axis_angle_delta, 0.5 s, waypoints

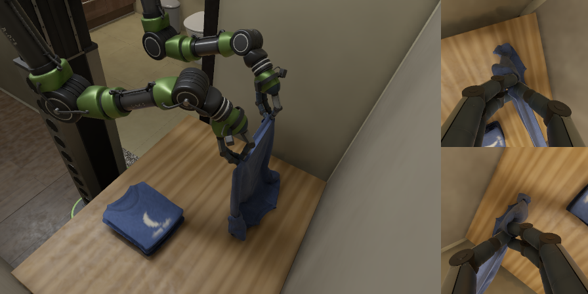R 622 -29 324, 32 0 -95, -77 -59 -25, 0, tips 0 -13 143, 12 -2 146, -12 -4 143. L 622 196 325, 32 0 -95, 87 -39 29, 0, tips 0 7 145, 12 -5 147, -12 -3 146. Base. Camera 800 -507 903, -30 61 -73, 85 52 9

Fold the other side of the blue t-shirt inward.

right position: -5.0 0.1 -5.0; rotation: -0.28 -0.39 0.88 2.3; gripper: 0.0; thumb: 0.0 1.4 -0.6; index: 0.0 -1.3 -0.7; middle: 0.0 -0.6 -0.3
left position: -5.0 0.1 -5.1; rotation: 0.30 -0.65 -0.70 1.4; thumb: 0.0 -2.0 -1.1; index: 0.0 1.6 -0.8; middle: 0.0 1.4 -0.7
base: 0.0 0.0 0.0
